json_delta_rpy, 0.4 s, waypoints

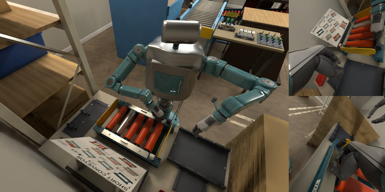R 363 -6 75, 1 1 -100, 34 94 1, 2, tips 18 34 106, 19 58 108, 6 45 71. L 479 240 247, 0 -1 -100, -71 70 -1, 20, tips 15 -29 125, 21 -64 125, 4 -64 125. Base. Camera 897 58 941, -62 -20 -76, -31 95 1

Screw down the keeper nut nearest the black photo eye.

{"right": {"position": {"x": -0.3, "y": 0.7, "z": 0.9}, "rotation": {"roll": -0.1, "pitch": 0.6, "yaw": -0.2}, "grip": 0.07, "thumb": {"thumb_x": -3.8, "thumb_y": -2.1, "thumb_z": -0.1}, "index": {"index_x": 4.4, "index_y": 3.5, "index_z": 0.0}, "middle": {"middle_x": 0.0, "middle_y": 0.0, "middle_z": -0.7}}, "left": {"position": {"x": -0.2, "y": 0.2, "z": 0.1}, "thumb": {"thumb_x": -0.1, "thumb_y": 0.4, "thumb_z": -0.4}, "index": {"index_x": 0.0, "index_y": 0.1, "index_z": 0.0}, "middle": {"middle_x": 0.0, "middle_y": 0.1, "middle_z": 0.0}}, "base": {"forward": -0.1, "left": 0.7, "turn_left": 0.0}}
